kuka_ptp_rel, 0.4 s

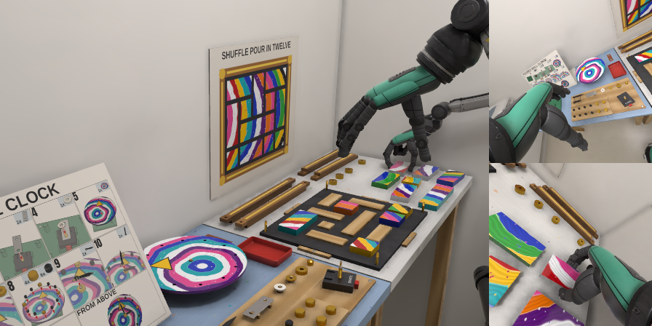R joints 102 115 -116 98 86 -33 -3, 338 -617 17, 0 0 -100, 97 -23 0, 48, tips 15 14 125, 24 76 125, 7 77 125, -10 41 66, -22 39 60. L joints 41 79 8 132 85 -101 40, 377 309 337, 0 0 -100, -100 0 0, 96, tips 15 12 123, 21 -106 124, 4 -106 125, -13 -107 122, -28 -104 102. Torso joints 250. Base. Camera 364 1119 574, 26 -91 -32, -96 -28 1

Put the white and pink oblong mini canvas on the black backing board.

R: PTP_REL {A1 -0.27, A2 1.79, A3 3.94, A4 2.04, A5 0.74, A6 -3.37, A7 -0.77}
R: GRIP(30.7)
R: SET_thumb({thumb_x 1.2, thumb_y 10.6, thumb_z -1.6})
R: SET_index({index_x -0.5, index_y -6.4, index_z -0.5})
R: SET_middle({middle_x -0.9, middle_y -6.5, middle_z -0.7})
R: SET_ring({ring_x 0.0, ring_y 0.1, ring_z -5.1})
R: SET_little({little_x 0.1, little_y 0.2, little_z -2.1})
L: PTP_REL {A1 -0.38, A2 -0.23, A3 0.49, A4 0.03, A5 -0.10, A6 -0.21, A7 -0.08}
